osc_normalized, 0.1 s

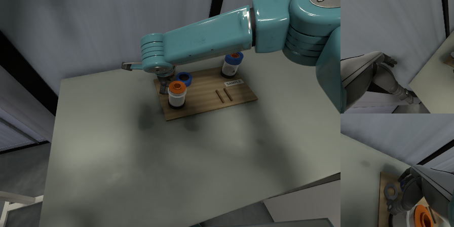R 581 -19 874, 0 0 -100, 93 -36 0, 41, tips 15 9 117, 15 86 118, 7 44 74. L 527 252 1263, 0 0 -100, -100 0 0, 96, tips 15 12 123, 21 -106 124, 4 -106 125. Camera 169 -5 1281, 57 -4 -82, -7 -100 0

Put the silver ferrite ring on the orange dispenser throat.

[0.001, -0.001, -0.005, 0.000, 0.000, 0.000, 0.15, 0.002, 0.006, -0.013, 0.000, -0.010, -0.013, 0.000, 0.000, 0.000, 0.000, 0.000, 0.000, 0.000, 0.000, 0.000, -1.00, 0.000, 0.000, 0.000, 0.000, 0.000, 0.000, 0.000, 0.000, 0.000]
